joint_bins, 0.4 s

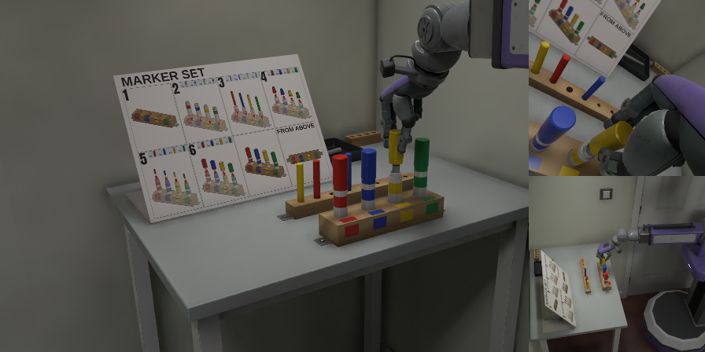R joints 8 85 37 -1 -48 2, 674 -70 149, 0 0 -100, 99 -16 0, 18, tips 15 30 122, 24 63 123, 7 63 123, -8 28 68, -16 31 58. Torso joints 651. Base. Camera -82 510 425, 87 -37 -33, -41 -91 -5

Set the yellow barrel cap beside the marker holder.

131 139 128 140 116 108 8 128 125 130 128 128 128 127 129 129 128 128 126 128 128 127 128 128 128 128
